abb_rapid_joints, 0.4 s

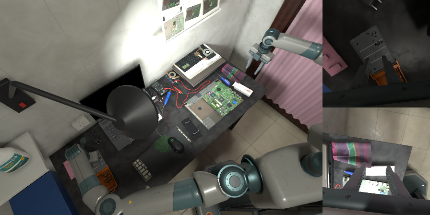R joints 91 34 -91 81 91 -89 -71, 699 -219 148, 0 1 -100, -87 -49 0, 56. L joints 106 98 -121 69 94 -75 -26, 320 852 34, 0 0 -100, 4 -100 0, 34. Torso joints 642. Base. Camera 24 460 1131, 47 -4 -88, -19 -98 -5
T_ROB_R: MoveAbsJ [90.6,33.6,-90.7,81.4,90.7,-89.2,-71.5], vmax, fine, tool0;
T_ROB_R: g_MoveTo 56.3;
T_ROB_L: MoveAbsJ [105.7,97.6,-121.3,69.2,93.8,-74.7,-25.7], vmax, fine, tool0;
T_ROB_L: g_MoveTo 34.2;
Set_torso [641.7];
Set_base [0.0,0.0,0.0];

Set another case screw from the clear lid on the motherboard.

T_ROB_L: MoveAbsJ [106.0,96.8,-119.9,68.7,93.4,-76.5,-25.4], vmax, fine, tool0;
